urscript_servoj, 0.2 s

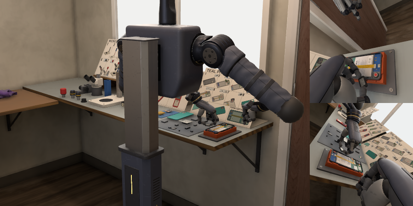R joints 14 55 -37 111 89 -39 -47, 436 -155 922, 13 30 -95, 39 86 32, 0, tips 21 44 80, 17 48 125, 6 43 74, -10 40 66, -22 39 60. L joints 30 37 -61 109 45 -53 -3, 427 49 865, 1 -1 -100, -48 88 -2, 12, tips 17 -28 106, 17 -65 108, 6 -44 66, -10 -41 59, -22 -40 54. Torso joints 801. Base. Camera -1154 -1012 1479, 72 65 -25, 67 -75 -1
servoj([0.2373, 0.9567, -0.6544, 1.9310, 1.5463, -0.6849, -0.8242]) # right
rq_move(255) # right
set_thumb([0.021, 0.044, 0.080]) # right
set_index([0.017, 0.048, 0.125]) # right
set_middle([0.006, 0.043, 0.074]) # right
set_ring([-0.010, 0.040, 0.066]) # right
set_little([-0.022, 0.039, 0.060]) # right
servoj([0.5221, 0.6442, -1.0699, 1.8965, 0.7835, -0.9219, -0.0513]) # left
rq_move(223) # left
set_thumb([0.017, -0.028, 0.106]) # left
set_index([0.017, -0.065, 0.108]) # left
set_middle([0.006, -0.044, 0.066]) # left
set_ring([-0.010, -0.041, 0.059]) # left
set_little([-0.022, -0.040, 0.054]) # left
set_torso([0.801])
set_base([0.000, 0.000, 0.0000])

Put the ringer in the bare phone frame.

servoj([0.2370, 0.9569, -0.6538, 1.9300, 1.5491, -0.6853, -0.8267]) # right
set_index([0.017, 0.049, 0.125]) # right
servoj([0.6532, 0.5592, -1.1885, 1.7996, 1.0643, -0.9380, -0.4236]) # left
rq_move(255) # left
set_thumb([0.017, -0.030, 0.105]) # left
set_index([0.018, -0.062, 0.107]) # left
set_ring([-0.010, -0.042, 0.059]) # left
set_base([0.000, 0.000, -0.0001])
